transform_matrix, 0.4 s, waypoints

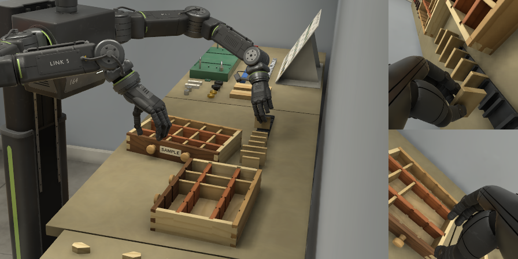R 522 -253 218, 0 0 -100, 96 27 0, 39, tips 13 14 104, 18 65 106, 3 65 105, -10 65 103, -23 67 91. L 564 334 77, 33 10 -94, -28 96 0, 4, tips 13 -29 104, 20 -46 105, 5 -45 105, -8 -34 55, -18 -33 49. Base. Camera 1194 -1267 720, -45 81 -38, 87 50 4
right matrix: -0.273 0.962 0.000 0.522 0.962 0.273 0.005 -0.253 0.004 0.002 -1.000 0.218; gripper: 0.039; thumb: 0.013 0.014 0.104; index: 0.018 0.065 0.106; middle: 0.003 0.065 0.105; ring: -0.010 0.065 0.103; little: -0.023 0.067 0.091
left matrix: -0.903 -0.280 0.326 0.564 -0.262 0.960 0.099 0.334 -0.341 0.004 -0.940 0.077; gripper: 0.004; thumb: 0.013 -0.029 0.104; index: 0.020 -0.046 0.105; middle: 0.005 -0.045 0.105; ring: -0.008 -0.034 0.055; little: -0.018 -0.033 0.049
base: 0.000 0.000 0.000

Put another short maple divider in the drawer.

right matrix: -0.273 0.962 0.001 0.522 0.962 0.273 0.005 -0.253 0.005 0.002 -1.000 0.218; thumb: 0.012 0.014 0.104; middle: 0.003 0.064 0.105; ring: -0.010 0.066 0.103
left matrix: -0.914 -0.258 0.314 0.591 -0.246 0.966 0.077 0.273 -0.323 -0.006 -0.946 0.118; gripper: 0.000; thumb: 0.014 -0.044 0.099; index: 0.018 -0.039 0.102; middle: 0.005 -0.038 0.102; ring: -0.008 -0.034 0.051; little: -0.017 -0.033 0.047
